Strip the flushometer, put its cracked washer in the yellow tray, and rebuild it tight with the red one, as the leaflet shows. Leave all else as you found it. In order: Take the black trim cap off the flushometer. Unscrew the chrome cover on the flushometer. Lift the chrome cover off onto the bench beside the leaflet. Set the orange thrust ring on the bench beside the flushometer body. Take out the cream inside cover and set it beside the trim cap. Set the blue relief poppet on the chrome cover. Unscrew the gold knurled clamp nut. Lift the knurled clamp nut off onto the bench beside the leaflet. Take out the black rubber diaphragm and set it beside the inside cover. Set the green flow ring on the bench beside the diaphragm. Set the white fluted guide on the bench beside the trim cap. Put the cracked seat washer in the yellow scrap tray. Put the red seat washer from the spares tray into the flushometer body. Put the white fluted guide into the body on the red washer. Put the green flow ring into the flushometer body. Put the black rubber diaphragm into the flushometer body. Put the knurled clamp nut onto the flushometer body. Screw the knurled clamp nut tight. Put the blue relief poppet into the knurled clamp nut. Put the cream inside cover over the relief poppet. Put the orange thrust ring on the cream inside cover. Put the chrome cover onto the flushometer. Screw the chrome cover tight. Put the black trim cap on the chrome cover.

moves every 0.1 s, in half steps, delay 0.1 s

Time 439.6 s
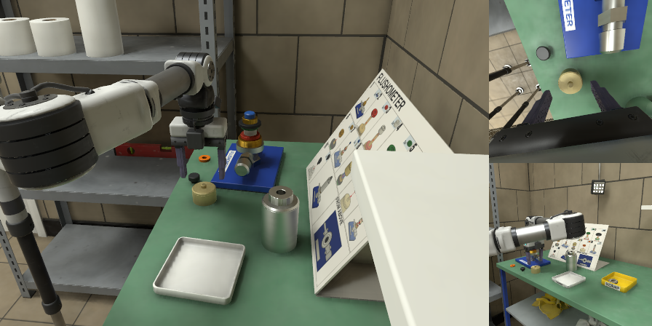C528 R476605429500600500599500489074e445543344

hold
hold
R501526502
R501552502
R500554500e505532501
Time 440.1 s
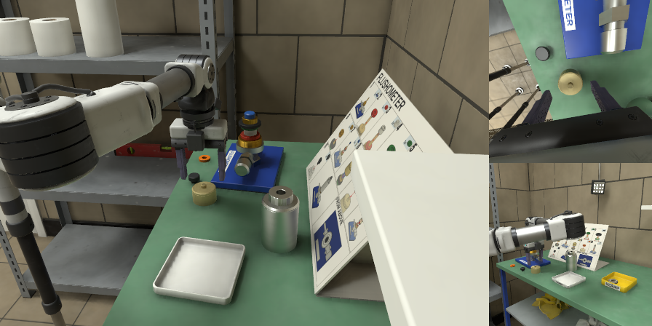C528 R476608429500600500599500489074e446544344

R502538499e504526502
R500520500
hold
hold
R499500498500500500468
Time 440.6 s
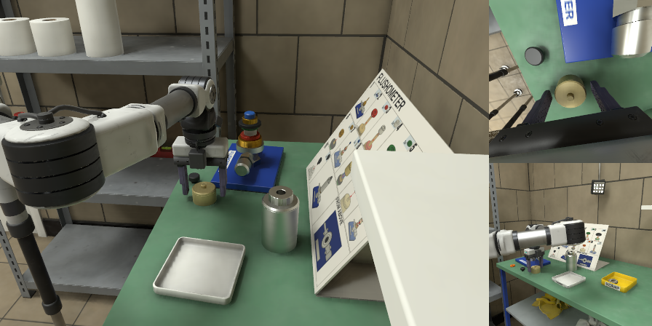C528 R476616430500600500599500489074e446549344

hold
hold
hold
hold
hold
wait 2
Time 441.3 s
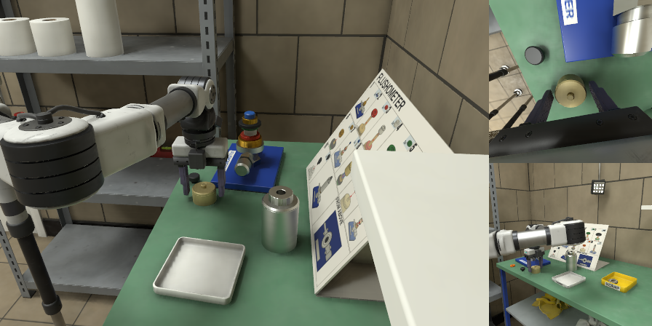C528 R476616429500600500599500489062e446549344

hold
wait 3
R500496500
R501486502
R503460505
R508432509
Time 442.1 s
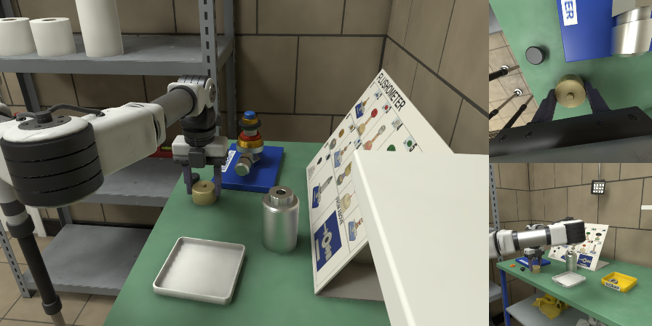C528 R476615430500600500599500489053e446548344

R514414519
R522410529
R529412541
R536418548
R540424555
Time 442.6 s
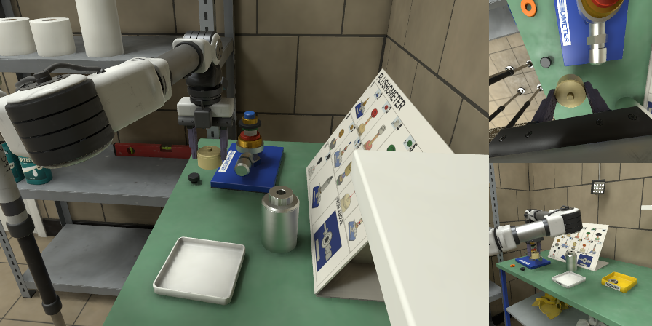C528 R481594436500600500599500489053e449538351

R542428558
R547434563
R550442568
R555454572
R554468570
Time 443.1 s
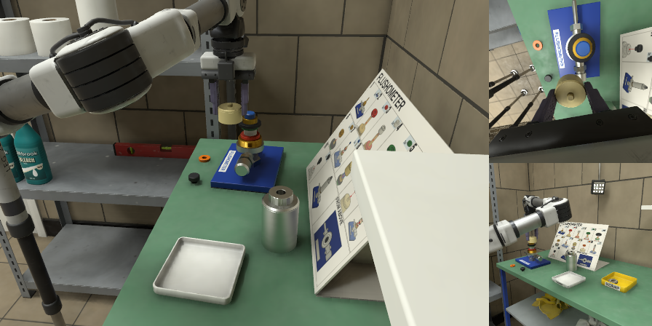C528 R493575452499600500599501489053e457529369

R543494556
R530520538
R516532518
R506530506
R500522500
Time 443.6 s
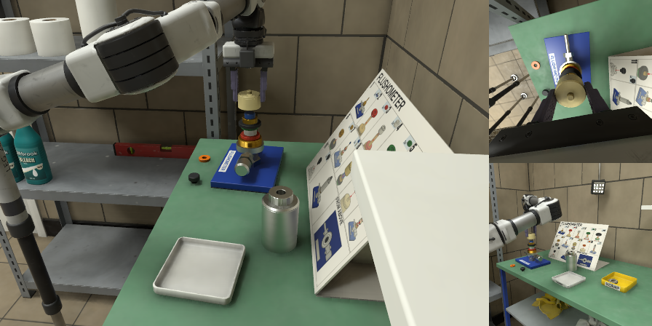C528 R502575465500600499599500489053e463529385

R499516498
hold
R500502500
hold
hold
R500514500
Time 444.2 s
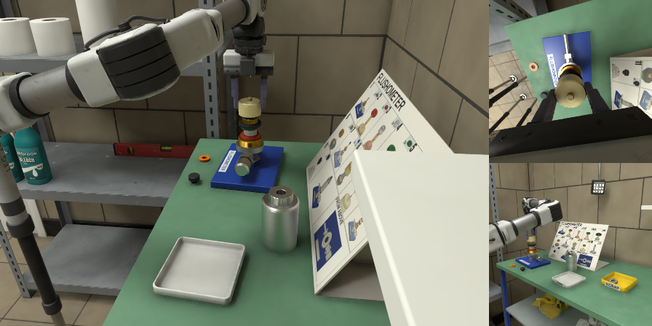C528 R502579465500600500599500489053e463531384

R500528500
R500530500
R502520499
R500508500
hold
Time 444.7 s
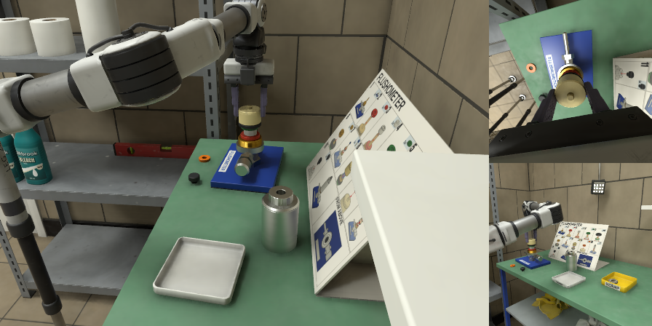C528 R502584465500600500599500489053e464533383

hold
R500500500
hold
hold
hold
R500500500500500500517
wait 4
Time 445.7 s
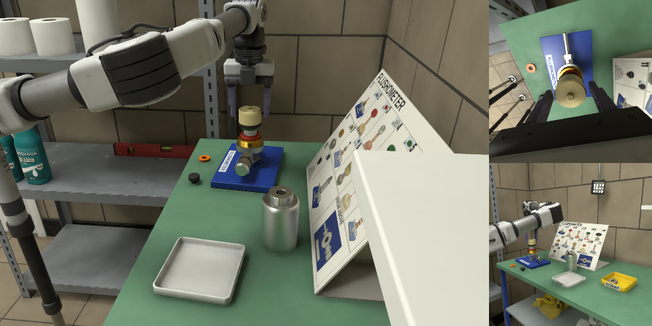C528 R502584465500600500599500489070e464533383

hold
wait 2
R500474500
R498444501500500500482
R485426507
R470428511
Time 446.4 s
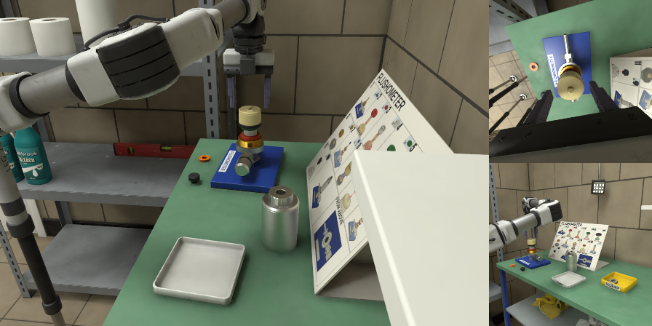C528 R502576465500600500599500489070e463530384

R446458523
R426494533
R422532533
R427558530
R438576526
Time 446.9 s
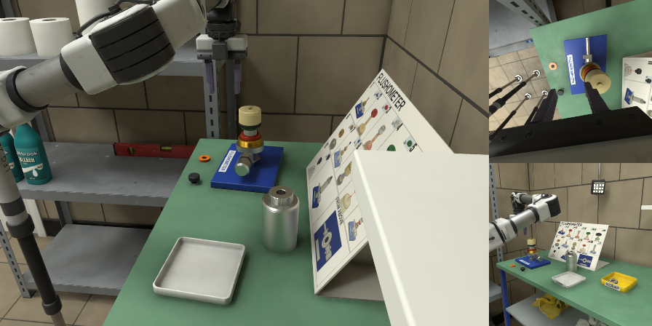C528 R485573472501600499599499489052e461525385

R448584522
R459588518
R466594514
R476598510
R484596508
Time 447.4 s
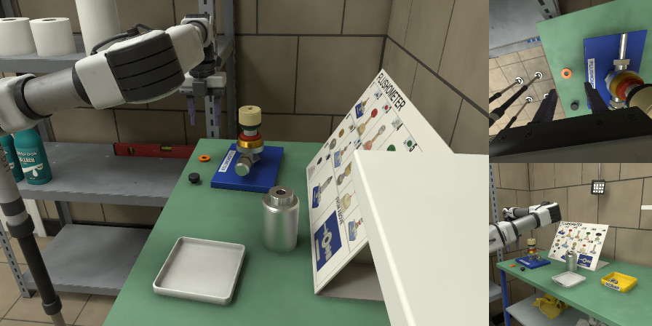C528 R473597477500600499599500489052e464533387

R490582503
R496564500
R498540501
R500520500
hold
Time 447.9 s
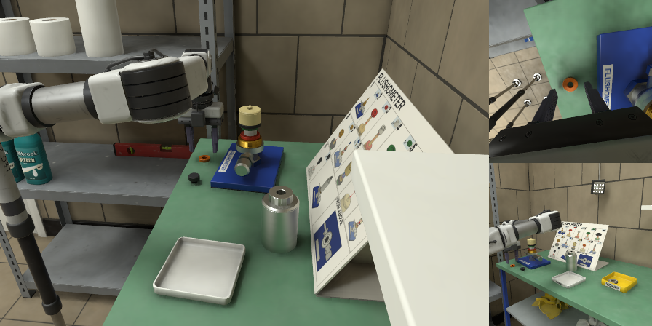C528 R471614478500600499599500489052e467542388

hold
R500500500
hold
R500502500
R500514500
R500528500
R500530500
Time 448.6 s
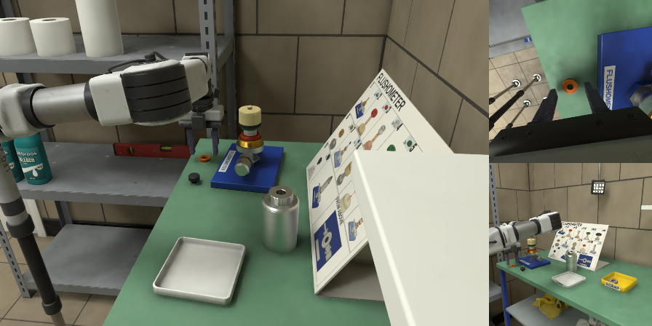C528 R471616478500600500599500489052e467543388

R500522500
R500512500
hold
hold
R500500500500500500468
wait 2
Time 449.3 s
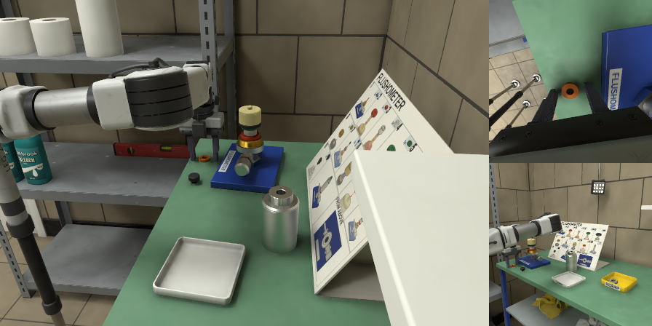C528 R471620478500600499599500489052e467545388

hold
hold
hold
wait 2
R500496500
R500488500
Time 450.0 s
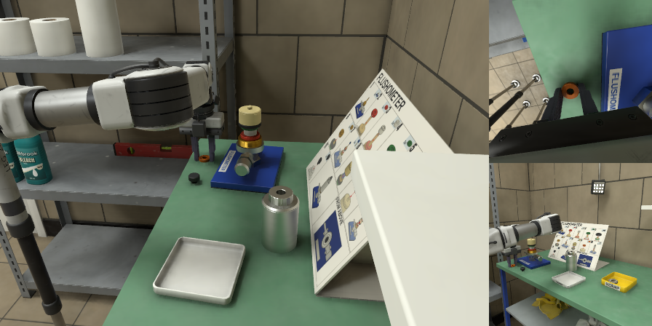C528 R471620478500600499599500489031e467545388

R500460500
R502432499
R505412497
R510406497
R516402492
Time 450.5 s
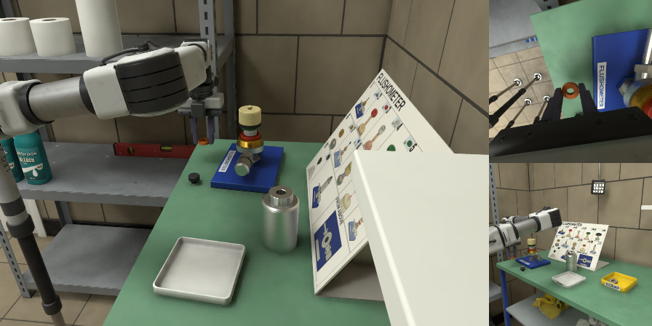C528 R472605477501600500599499489031e466539387

R523402491
R531406486
R541412482
R552422478
R563432473
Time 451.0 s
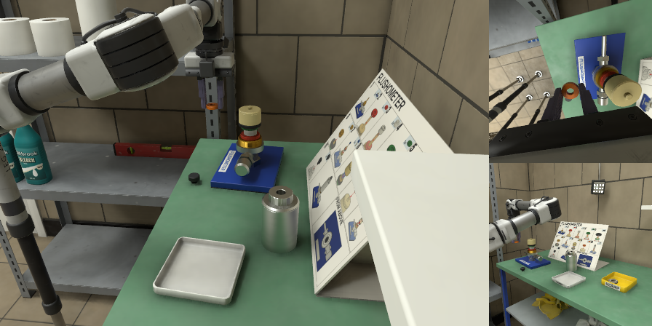C528 R481579474500600500599500489031e462528385

R576452468
R583472464
R574500467
R555522476
R530532489
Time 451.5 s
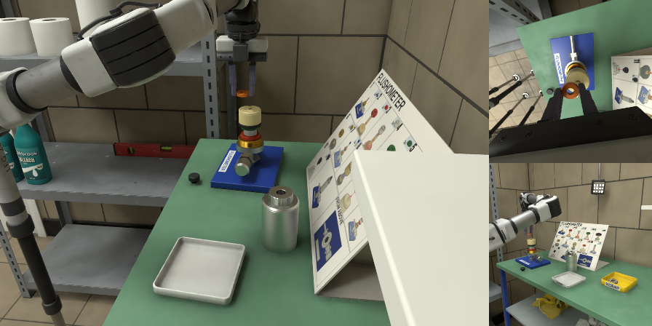C528 R500572466499600500599500489031e461526385

R510530497
R500522500
R500514500
R500508500
hold
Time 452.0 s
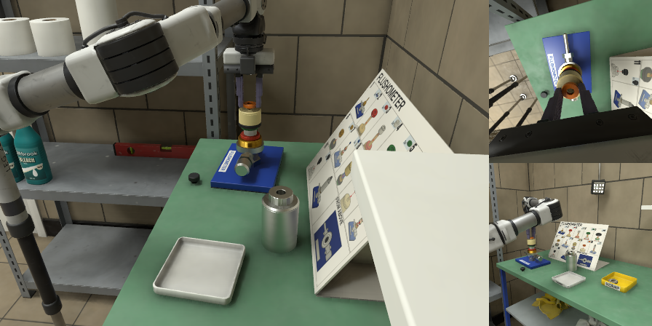C528 R502578465500600500599500489031e463529384

hold
hold
R500506500
R500510500
R500508500
hold
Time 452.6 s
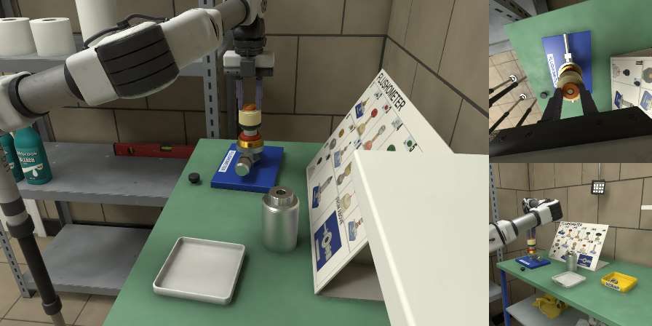C528 R502579465500600500599500489031e463530384

hold
R500502500500500500517
hold
hold
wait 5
R500492500
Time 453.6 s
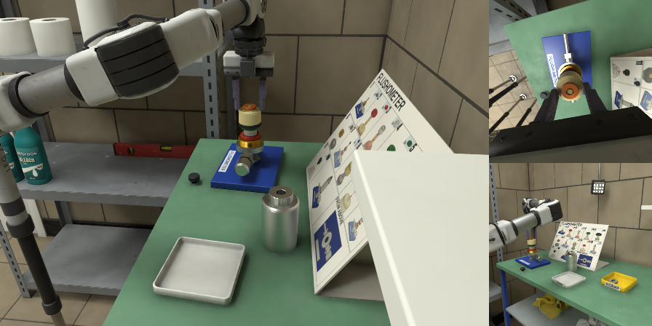C528 R502579465500600500599500489047e463530384

R500480496500500500540
R504472472
R510476443
R515486413
R517496396
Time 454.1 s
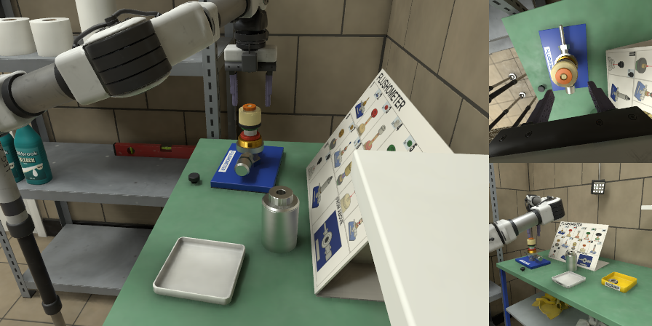C528 R504574456500600500599500489072e461528379

R517504389
R518508386
R518514386
R519516388
R520518390
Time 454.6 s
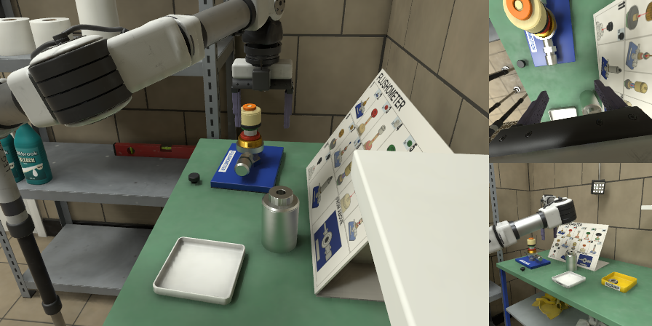C528 R509576426500600500599500489087e452530359

R517520389
R517526389
R518530395499500498500
R514532419
R509532445
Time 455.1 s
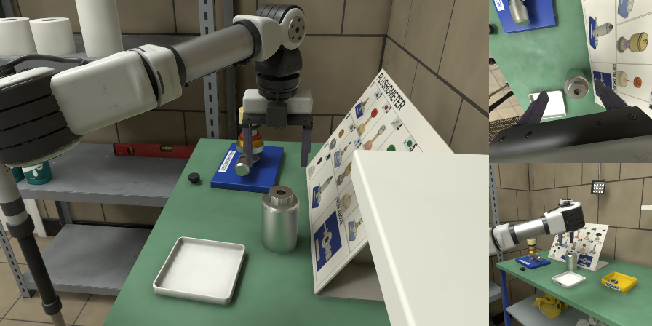C528 R513582400500600500599500489087e443535344

R506524471
R501516490
R500506500
hold
hold
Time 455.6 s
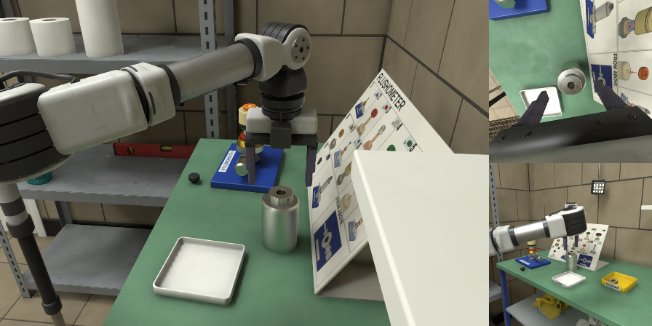C528 R515588392500600500599500489087e440538340

R500524500e503518498
R500548500
R500560500
R502558499
R500548500
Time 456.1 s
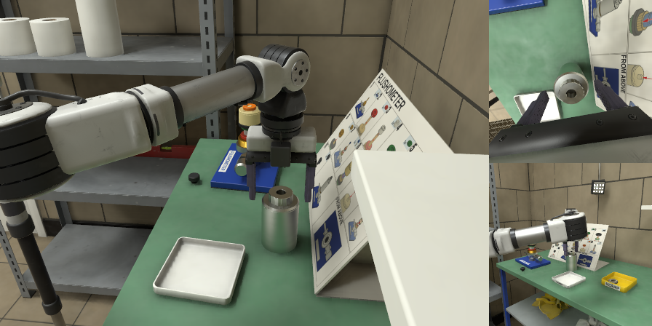C528 R515597392500600500599500489087e441543339

R500534500
R500518500
hold
hold
R500500500500500500469
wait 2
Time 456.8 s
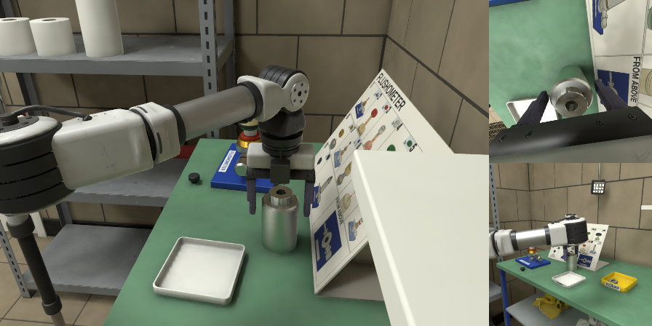C528 R515604392500600500599500489087e441547339

hold
hold
hold
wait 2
R500492500
R499480503500496500500
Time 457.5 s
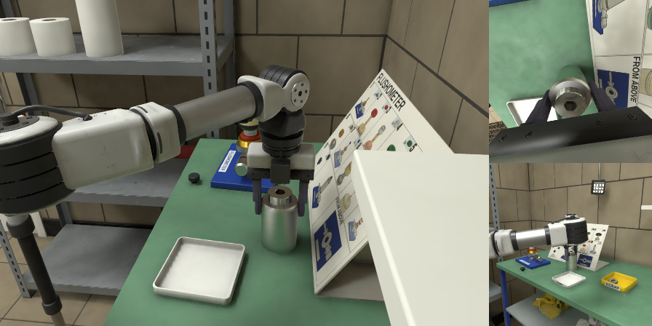C528 R515604392500600500599500489067e441547339

R498452513499476498500
R493428527499452498500
R491414547500438500500
R489414563498432501500
R488422573497428499500
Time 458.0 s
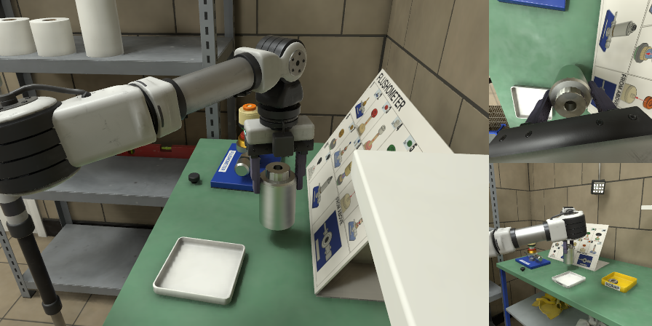C528 R514591398500600500598500520067e443541342

R487430578500428500500
R488434580500430500500
R487436583500430500500
R485440587500428500500
R485444587500428500500
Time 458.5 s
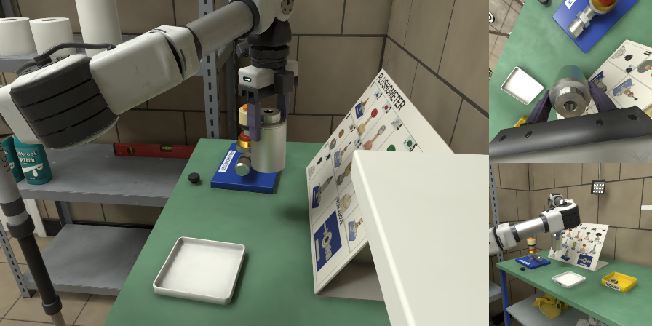C528 R510573419500600500565500576067e450534354

R486446588499430498500
R484448589499430498500
R483452592500428500500
R484456594500428500500
R485462595500430500500
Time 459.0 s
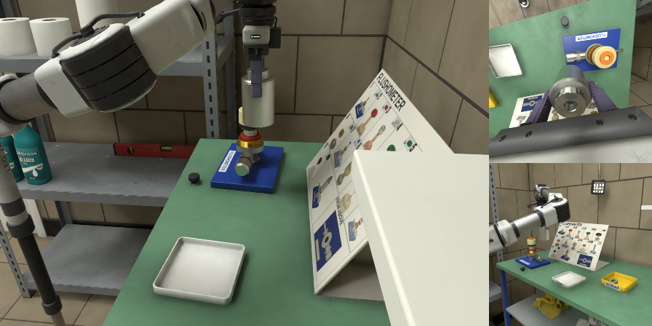C528 R506560443500600499503501600067e458529371

R483472592499432498500
R487492576500442500500
R492512552500456500500
R497524525502476499500
R497524507e500504493
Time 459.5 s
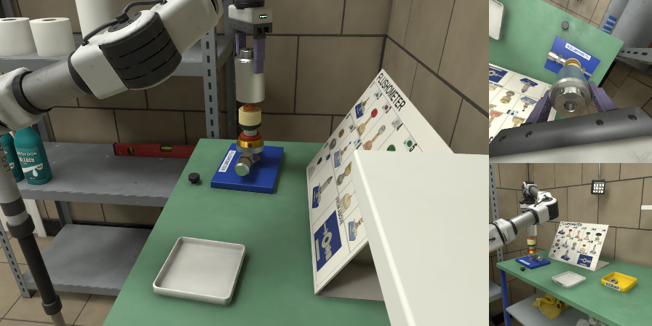C528 R503555463500600499452500588067e463528389

R499516498500500500500e495494489
R499508498e494488494
R500504500e496492498
Re497494499
hold
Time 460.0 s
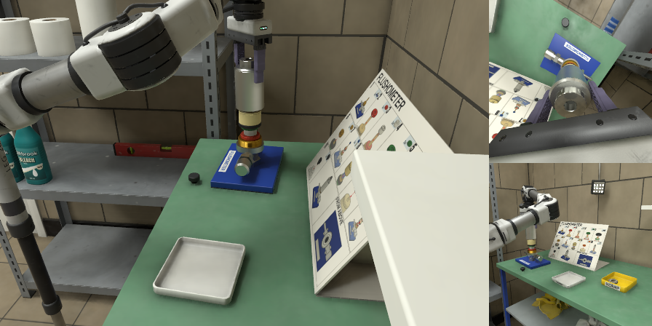C528 R502561465500600500446500584067e463528388

hold
hold
R500512500
R500530500
R499542498
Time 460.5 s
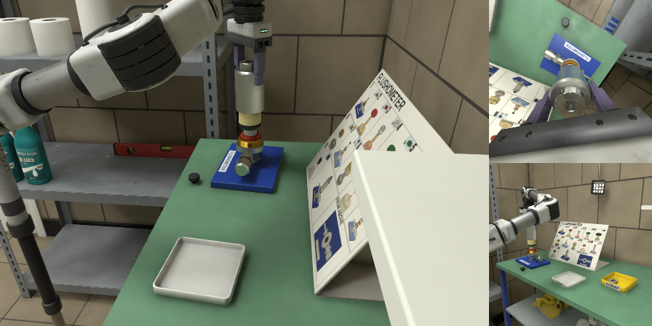C528 R502564465500600500446500584067e463528387

R499542498
R500542500
R500542500
R500540500
R499538498
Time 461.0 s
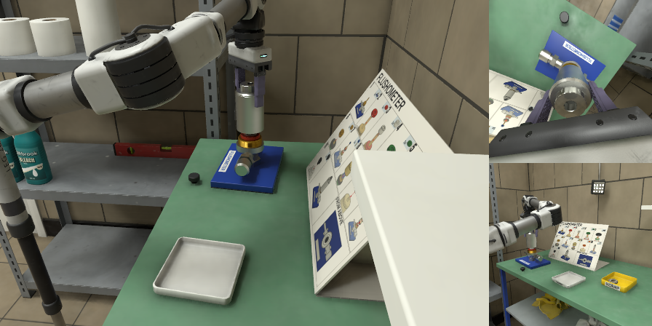C528 R502576465500600500446500584067e464534385

R499528498
R500516500
R500506500
hold
hold
R500504500500522500500
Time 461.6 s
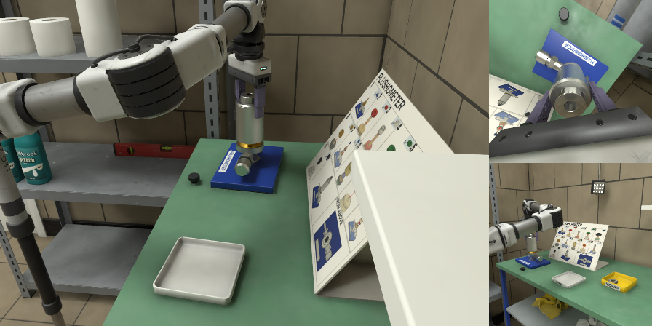C528 R502582465500600500446500584067e465538384

R500504500500550500500
R500504500500580500500
R500504500501600502500
R500504500503610501500
R498504501503612501500
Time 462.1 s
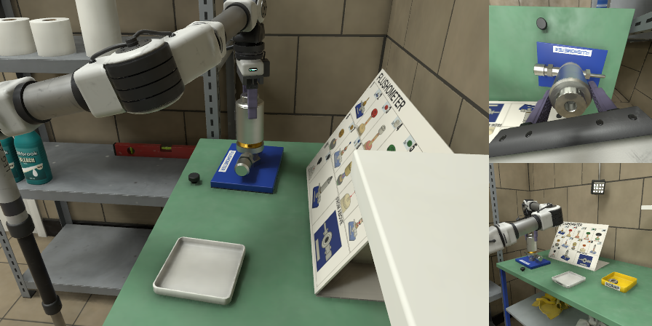C528 R502582465500600499497501600067e464535384

R498504501503614501500
R498504501503614501500
R498504501503612501500
R498504501504612500500
R498504501502612499500
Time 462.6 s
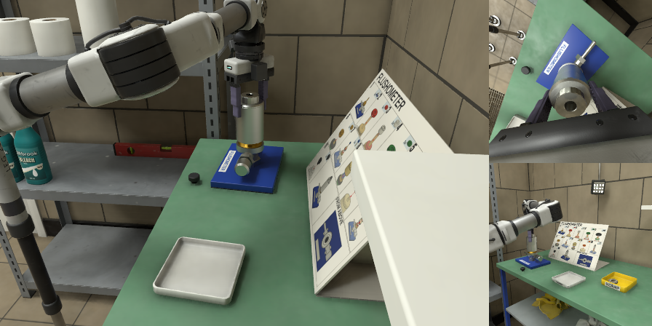C528 R502582465500600499584501554067e463530384

R498504501502612499500
R498504501502612499500
R498504501502614499500e501504497
R498504501500614500500
R498504501501612502500
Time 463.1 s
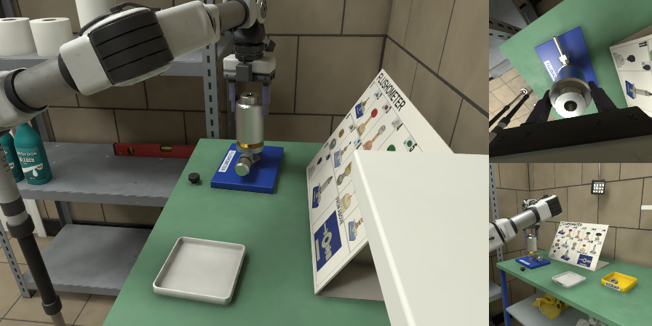C528 R502582465500600500589500454067e461527384

R498504501501612502500e502504499
R498504501501612502500e505514497
R498504501503612501500
R498504501503612501500e501504497
R498504501503612501500
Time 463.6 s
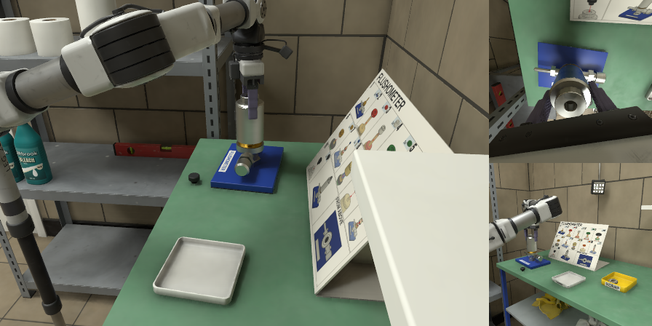C528 R502582465501600499516499401067e461526384

R498504501503612501500e499498498
R498504501503612501500e503512493
R498504501504612500500
R498504501504612500500
R498504501503606498500e493488497
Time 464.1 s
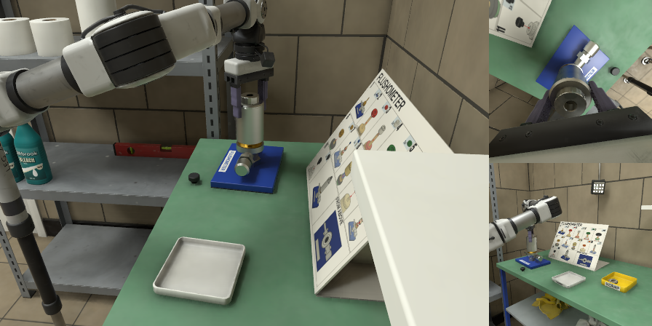C528 R502582465500600499417499444067e462526384

R498504501502566499500
R498504501502524499500
hold
hold
R500496500500500500500
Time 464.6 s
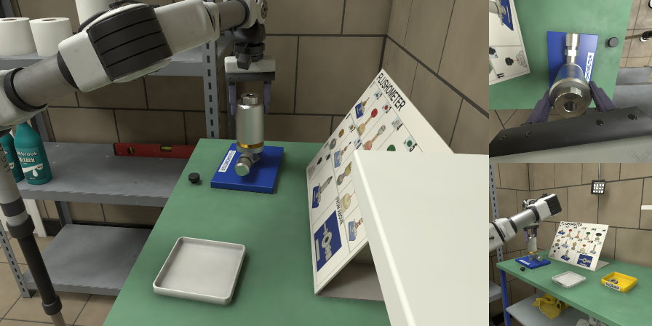C528 R502582465500600500400500492067e461525384

hold
hold
hold
R500500500500500500513
hold
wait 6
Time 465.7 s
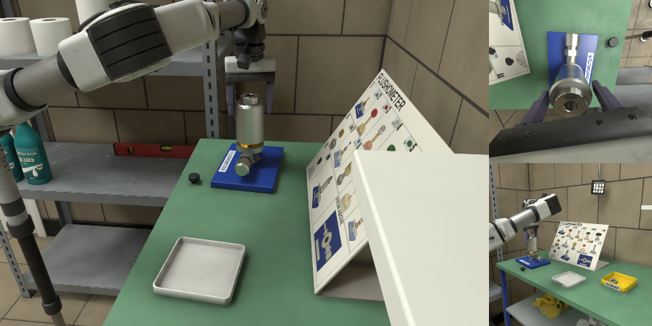C528 R502582465500600500400500492080e461524384

R500500500500498500500
R500500500500486500500
R498500501500470500500
R498500501499442498500
R500500500499414498500
R502500499500398500500
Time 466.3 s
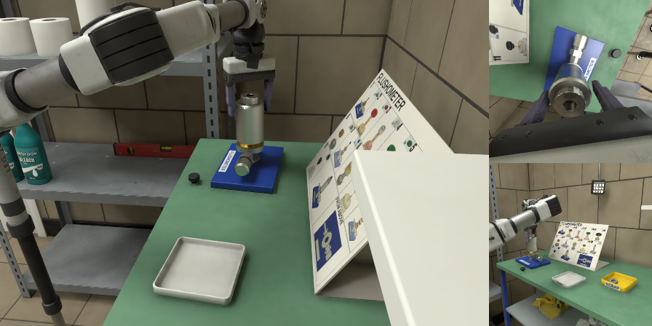C528 R502582465500600499408500460080e461526384

R500500500500396500500
R500502500499396498500
R500500500499396498500
R500500500500394500500
R500500500500394500500
